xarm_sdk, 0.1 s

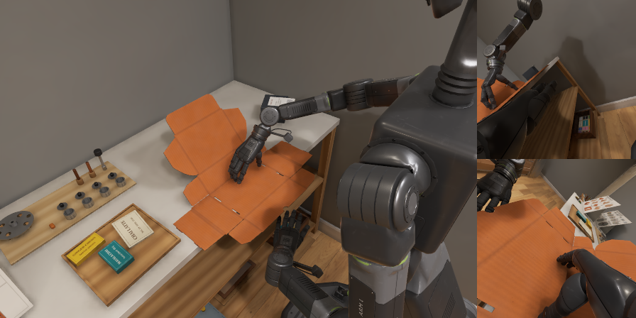R 508 -49 835, 11 3 -99, 3 100 3, 96, tips 15 -13 123, 21 106 124, 4 106 125, -13 107 122, -28 104 102. L 249 41 720, 18 -40 -90, -38 81 -44, 29, tips 56 -104 74, 27 -143 97, 5 -153 102, -17 -145 98, -39 -120 89. Base. Camera -68 613 1639, 53 -56 -64, -75 -66 -5
right.set_servo_cartesian([508.3, -49.3, 834.6, 178.4, 6.5, 178.4])
right.set_gripper_position(850)
right.move_thumb(15.1, -13.1, 122.6)
right.move_index(21.1, 105.7, 124.2)
right.move_middle(4.5, 106.3, 125.2)
right.move_ring(-12.5, 106.7, 121.6)
right.move_little(-28.1, 104.4, 102.2)
left.set_servo_cartesian([248.7, 40.9, 719.8, -153.8, -0.2, -155.2])
left.set_gripper_position(259)
left.move_thumb(55.9, -103.8, 74.3)
left.move_index(26.9, -143.1, 96.8)
left.move_middle(4.5, -153.0, 101.9)
left.move_ring(-17.4, -144.7, 98.0)
left.move_little(-39.5, -120.3, 88.5)
base.move(0.0, 0.0, 0.0)

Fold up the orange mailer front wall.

right.set_servo_cartesian([507.9, -49.3, 827.3, 178.1, 6.4, 178.4])
right.set_gripper_position(792)
right.move_thumb(15.8, -9.4, 123.6)
right.move_index(21.1, 105.6, 124.3)
right.move_middle(5.2, 106.3, 125.9)
right.move_ring(-12.6, 106.7, 121.6)
right.move_little(-28.2, 104.3, 102.2)
left.set_servo_cartesian([248.4, 41.0, 719.9, -153.8, -0.3, -155.2])
left.set_gripper_position(262)
left.move_thumb(56.2, -103.8, 74.3)
left.move_index(27.0, -143.2, 96.8)
left.move_ring(-17.4, -144.8, 97.8)
left.move_little(-40.1, -122.7, 85.2)
base.move(0.1, 0.2, 0.0)
